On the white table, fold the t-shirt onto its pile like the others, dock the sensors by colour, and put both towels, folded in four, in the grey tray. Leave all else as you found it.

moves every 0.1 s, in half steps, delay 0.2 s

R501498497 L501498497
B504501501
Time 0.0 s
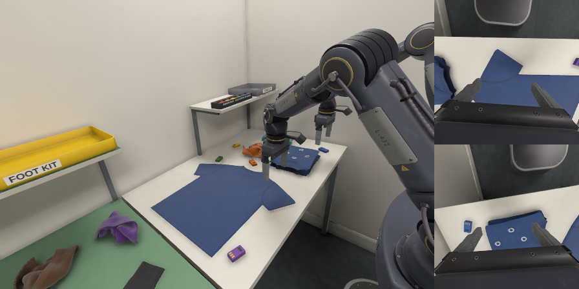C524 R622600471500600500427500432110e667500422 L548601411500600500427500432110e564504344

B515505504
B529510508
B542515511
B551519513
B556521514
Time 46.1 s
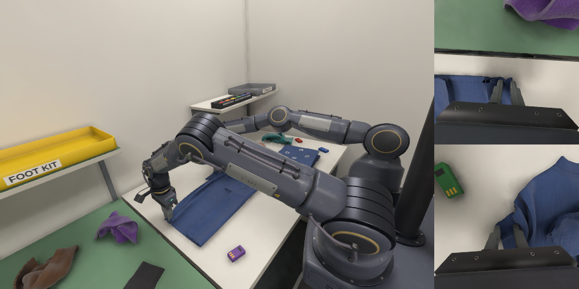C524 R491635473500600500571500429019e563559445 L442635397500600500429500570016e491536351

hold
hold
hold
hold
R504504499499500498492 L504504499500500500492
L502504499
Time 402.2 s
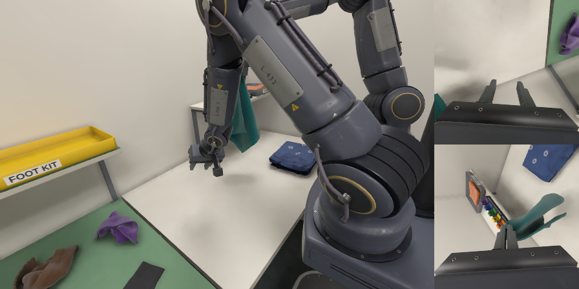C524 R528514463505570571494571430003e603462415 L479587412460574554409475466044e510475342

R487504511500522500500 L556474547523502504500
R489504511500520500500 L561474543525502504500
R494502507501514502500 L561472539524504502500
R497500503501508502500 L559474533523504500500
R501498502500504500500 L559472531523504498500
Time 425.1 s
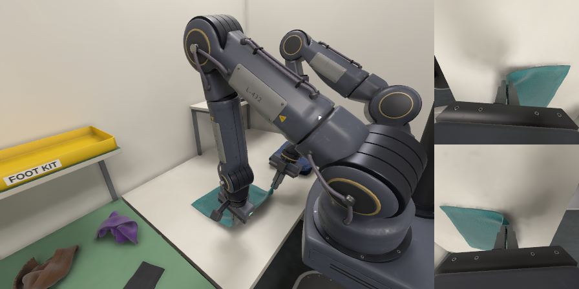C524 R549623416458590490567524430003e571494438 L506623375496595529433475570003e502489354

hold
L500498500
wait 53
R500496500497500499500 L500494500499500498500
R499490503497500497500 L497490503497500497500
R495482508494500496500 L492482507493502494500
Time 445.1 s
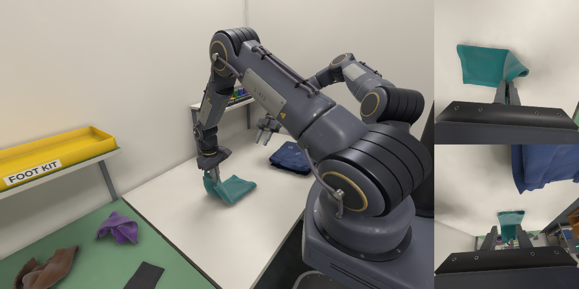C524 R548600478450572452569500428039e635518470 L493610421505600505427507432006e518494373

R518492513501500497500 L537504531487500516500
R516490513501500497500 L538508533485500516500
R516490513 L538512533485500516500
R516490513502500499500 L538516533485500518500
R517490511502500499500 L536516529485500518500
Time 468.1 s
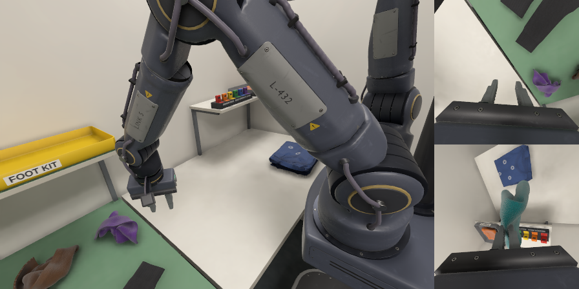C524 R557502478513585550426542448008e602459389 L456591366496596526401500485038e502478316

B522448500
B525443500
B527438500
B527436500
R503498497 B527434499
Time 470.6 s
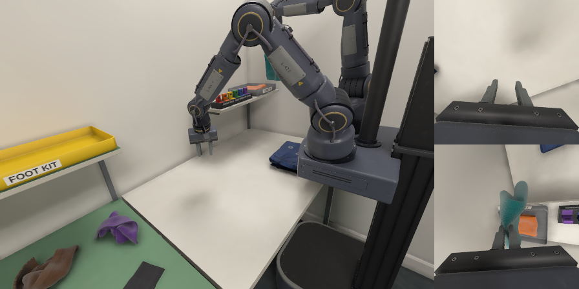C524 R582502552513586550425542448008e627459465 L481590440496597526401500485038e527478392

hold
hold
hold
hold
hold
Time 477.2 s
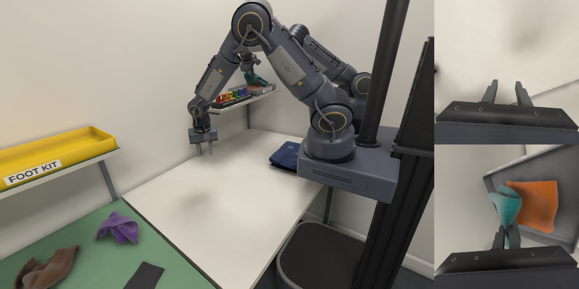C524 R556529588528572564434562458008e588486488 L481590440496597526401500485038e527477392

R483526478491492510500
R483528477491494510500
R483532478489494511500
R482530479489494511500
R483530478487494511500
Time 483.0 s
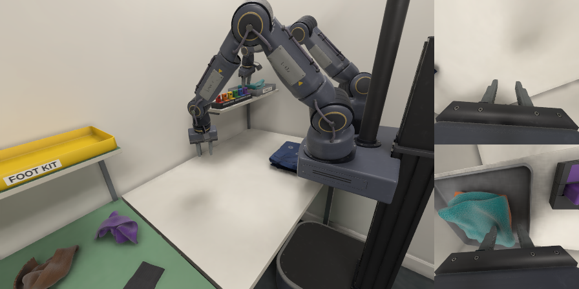C524 R544543575493592538430523432043e599478494 L481590440496597526401500485038e527477392

R501464497495498504500
R502466499497498503500
R504470500497498503496
R510466503497500503500e506498504
R516456503495498504495
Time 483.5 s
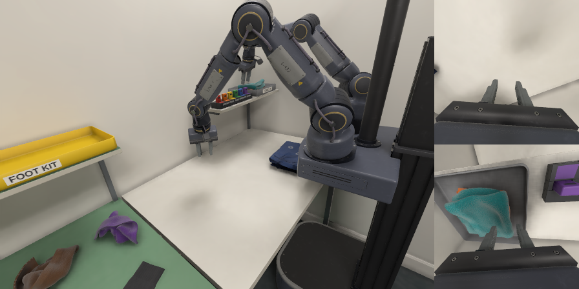C524 R543536574489594534431517430043e602476496 L481590440496597526401500485038e527477392

R518450502495498504500
R525450504495498504500
R527454503494498507500
R531458503494498507500
R527470503
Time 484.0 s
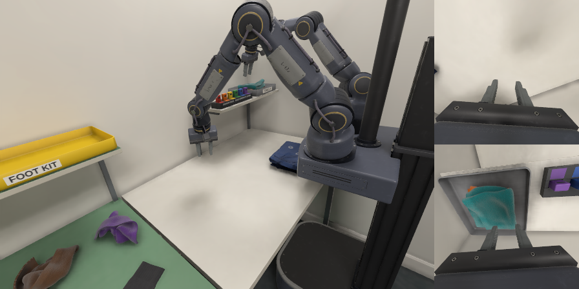C524 R548524575485594529431511428038e607473498 L481590440496597526401500485038e527477392

R520478503498498501500
R511488502
hold
hold
hold
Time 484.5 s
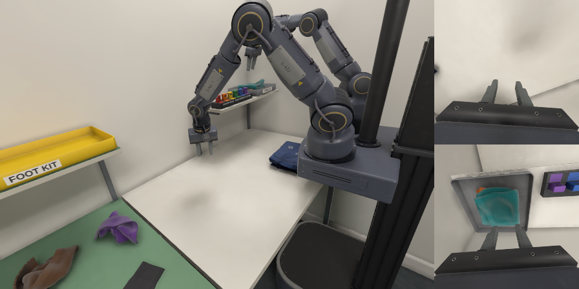C524 R552519576483595527432509427038e610471499 L481590440496597526401500485038e527477392

hold
R501500497
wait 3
R502504506498500501497
R501508515498500501494
R500518528497500503500
R499526539495498504491
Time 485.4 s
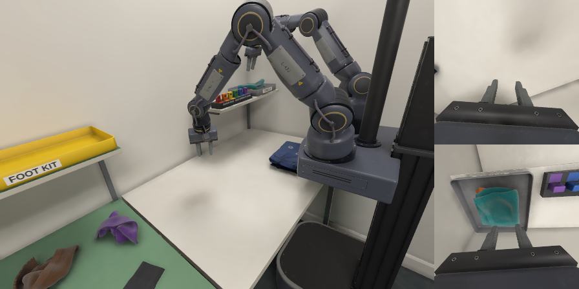C524 R552520577483595526432508427038e610472500 L481590440496596526401500485038e527477392

R499532543494498502500
R497534544494498502500
R493536539497498503500
R494538536497498503496
R492540535497498503500
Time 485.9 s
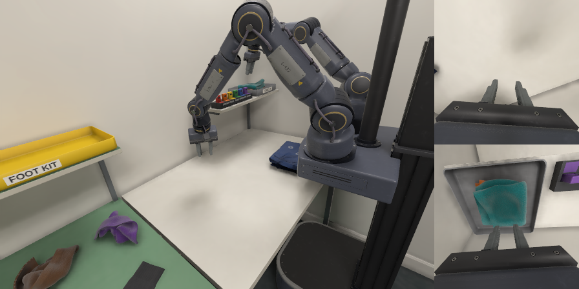C524 R550527587481596522433504426029e606481511 L481590440496597526401500485038e527477392

R493538533497500503500
R494532524
R498518511499500503500
R500508504
hold
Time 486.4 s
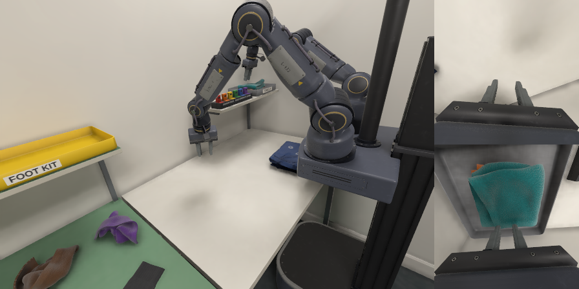C524 R548537595479596520433500426025e604488518 L481590440496597526401500485038e527477392

hold
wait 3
R503496497
hold
hold
hold
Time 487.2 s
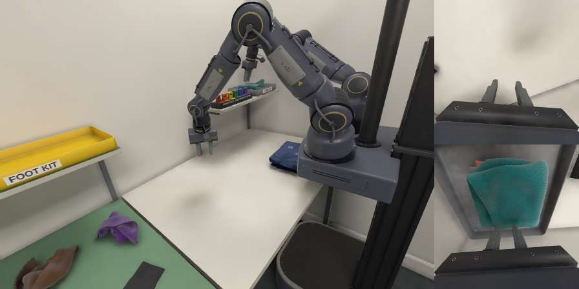C524 R548537595478596519433500425025e604489519 L481590440496597526401500485038e527477392

R502504499
R502510499
R504516499
R504520499
R504522499
R502522499
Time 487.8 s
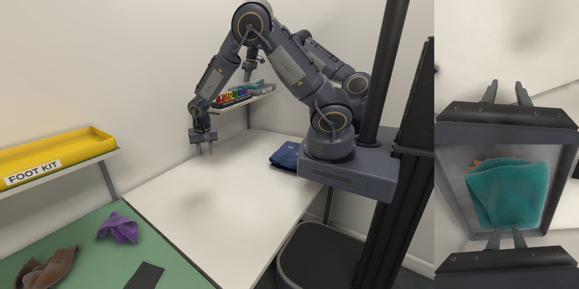C524 R548540595478596519433500425025e604488518 L481590440496597526401500485038e527477392

R502518499
R502514499500500500497
R504508499500500500509
hold
hold
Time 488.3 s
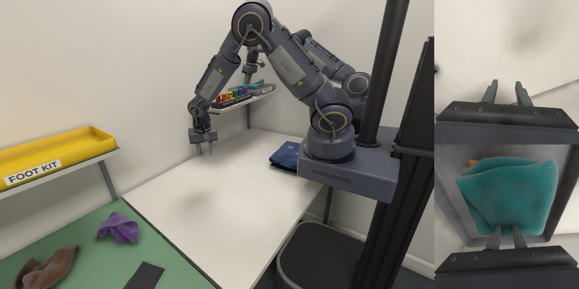C524 R548545595478596519433500425025e604488518 L481590440496597526401500485038e527477392

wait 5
R502500499
hold
hold
hold
R502502499500500500503
R502504499500500500496
hold
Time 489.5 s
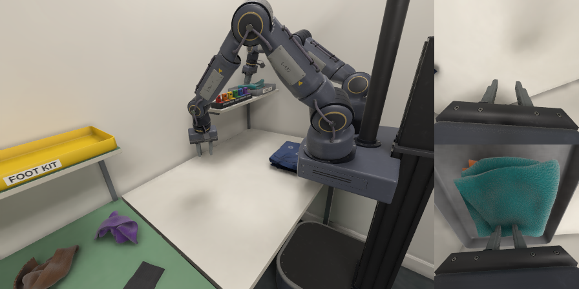C524 R548545595478596519433500425024e604489518 L481590440496597526401500485038e527477392

R504502499
R504502499500500500490
hold
hold
hold
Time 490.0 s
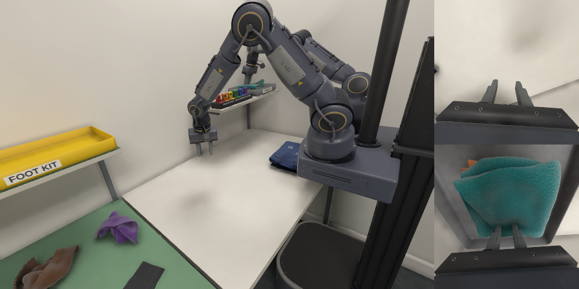C524 R548546595478596519433500425014e604489518 L481590440496597526401500485038e527477392

R502502499500500500493
R502500499500500500493
R502500499501500502495
hold
hold
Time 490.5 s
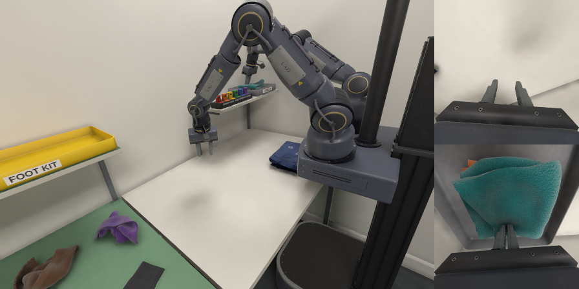C524 R548546595479596519433500425004e604488518 L481590440496597526401500485038e527477392

hold
hold
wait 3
R504500500
R507502502
R512502504
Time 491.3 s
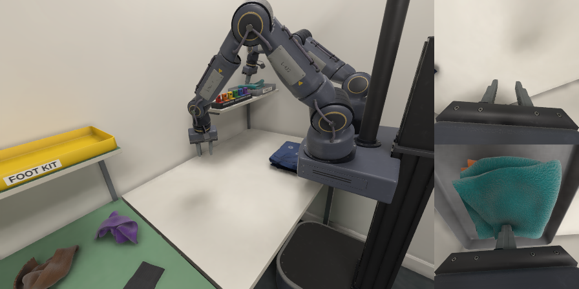C524 R548546595478596519433500425000e604488518 L481590440496597526401500485038e527477392

R515502507
R516500509
R516500509
R515500507
R513500506
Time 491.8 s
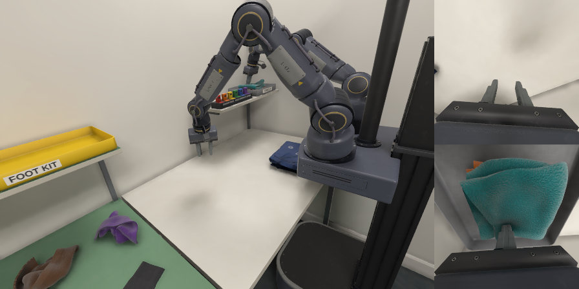C524 R550546597478596519433500425000e605488519 L481590440496597526401500485038e527477392

R510500505
hold
hold
hold
R504494499
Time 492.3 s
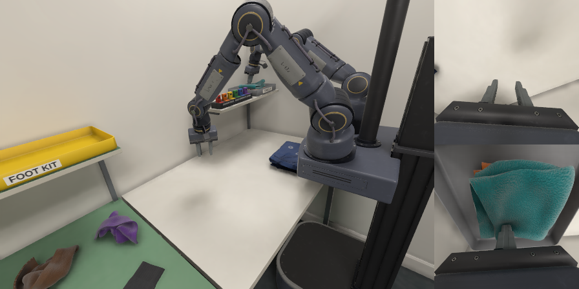C524 R552546598478596519433500425000e606488519 L481590440496597526401500485038e527477392

R504486499e491506499
R504470499
R502458495500500500510
R504446488499500498500
R506438483499500498521
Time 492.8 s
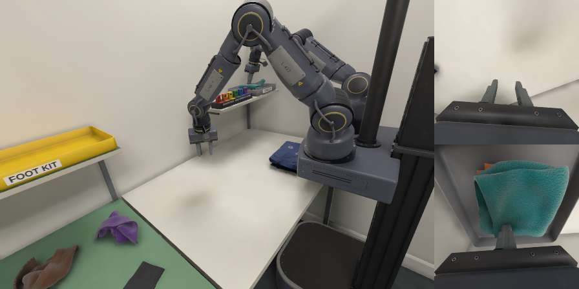C524 R552541598478596519433500426000e606488519 L481590440496597526401500485038e527477392

R509438478
R511440472499500498526
R515450467
R517458466498500501510
R522464462
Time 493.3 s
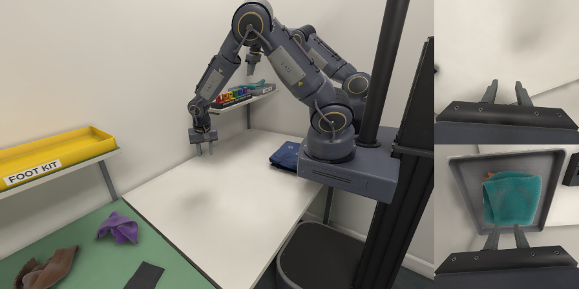C524 R555526591480596519433500425038e608483515 L481590440496597526401500485038e527477392

R527466458500500500510
R534470453
R537474450500500500507
R537482450
R533488456
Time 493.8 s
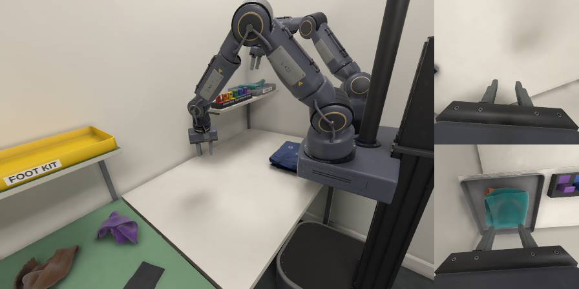C524 R561518581479596519433500426058e616471505 L481590440496597526401500485038e527477392

R524494468
R518496478
R511498489
R505500496499498498503
hold
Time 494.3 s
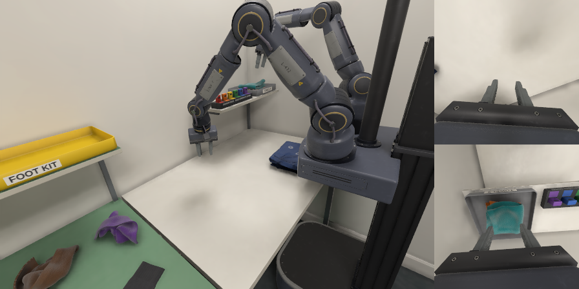C524 R566517574479596519433500426058e623465498 L481590440496597526401500485038e527478392

R502498499500500500500
hold
hold
hold
R505500492
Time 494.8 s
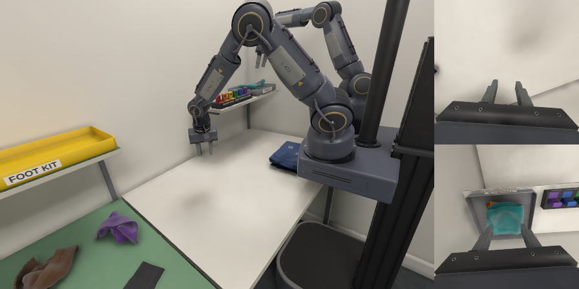C524 R566517574480596518433500425061e623465498 L481590440496597526401500485038e527478392

R511500483500500500503e505492485
R519498470
R527498458501500502506
R534498447
R538498441501500502507
R538498437
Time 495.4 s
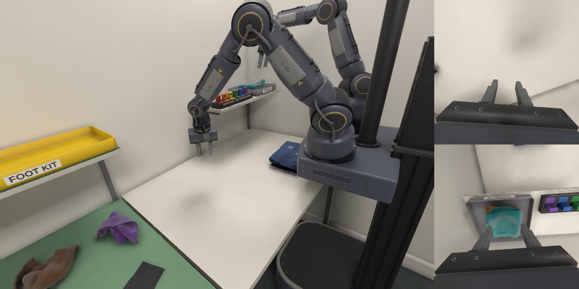C524 R570517567479596519433500425067e631461492 L481590440496597526401500485038e527477392

R540498436500500500503
R540500436500500500500
R541500438501500502503
R539500439
R540498436500500500503
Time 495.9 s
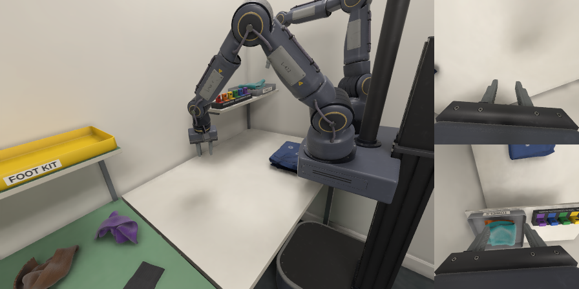C524 R580517551478596520434500425076e653457487 L481590440496597526401500485038e527478392

R536500442
R529500453500500500500
R522500466
R516498479500500500500
R508498488e516510515
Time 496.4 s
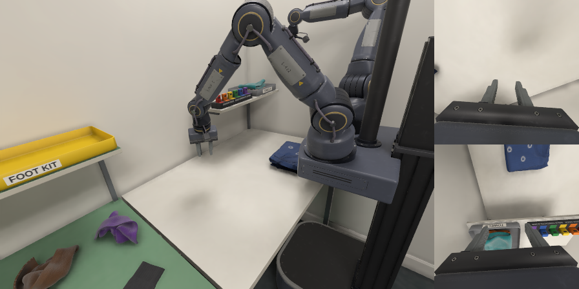C524 R588517537477595520434500425079e675463495 L481590440496597526401500485038e527478392

hold
hold
hold
hold
hold
